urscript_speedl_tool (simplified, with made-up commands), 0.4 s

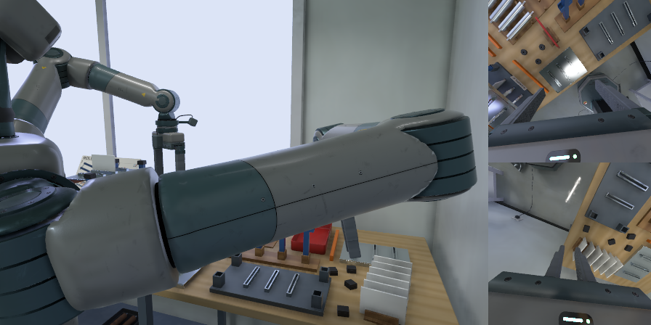R 252 328 724, 21 98 -4, 12 1 99, 26. L -235 240 1009, 0 100 0, 64 0 -77, 128. Base. Camera 1342, 0 17 99, 100 0 0

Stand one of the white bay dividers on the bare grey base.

right: speedl(in_tool([-0.109, 0.110, 0.160, 0.18, -0.19, 0.62]), a=5)
right: rq_move(203)
left: speedl(in_tool([0.000, -0.001, 0.000, 0.00, 0.00, 0.00]), a=5)
left: rq_move(0)
set_base([0.000, 0.000, 0.000])
